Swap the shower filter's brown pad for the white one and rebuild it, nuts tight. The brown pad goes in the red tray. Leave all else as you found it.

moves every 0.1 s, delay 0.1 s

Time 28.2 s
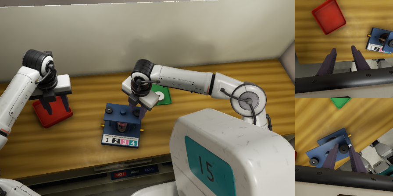C558 R511703358500600500564500423035e579622331 L439693352500600500597500526048e422634279

R500500499500555499500
R500500500500556499500
R500500500500552500500
R500500501500532500500
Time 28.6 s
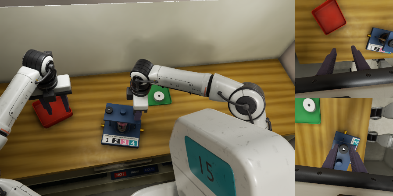C558 R511703358500600500488500401035e576618326 L439693352500600500597500526048e422634279

R501500500500511500500
hold
R500500500500500500465
hold
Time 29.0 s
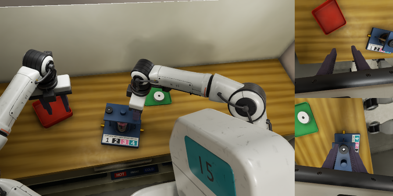C558 R511703358500600500478500402035e576617326 L439693352500600500597500526048e422634279

hold
hold
hold
hold
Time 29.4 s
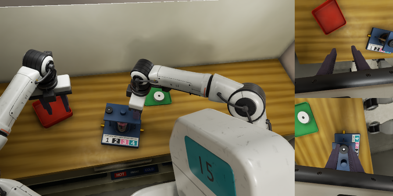C558 R511703358500600500478500402025e576618326 L439693352500600500597500526048e422634279

R500500500500496500500
R500500500500477500500
R500500500500456500500
R500500500500446500500
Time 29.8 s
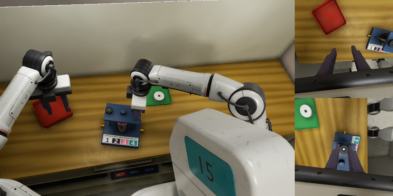C558 R511703358500600500512500401025e577619328 L439693352500600500597500526048e422634279

R500500500500445500500
R500500500500444500500
R500500500499444500500
R500499500499445500500
